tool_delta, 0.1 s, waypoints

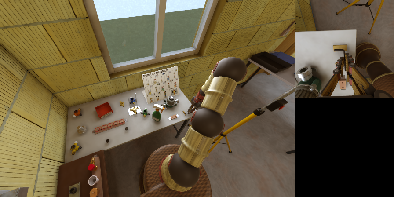R 402 905 543, -15 99 -6, 36 0 -93, 5. Base. Camera 943, 0 79 61, 100 0 0

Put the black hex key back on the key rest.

R501500508500500501495 B500501500
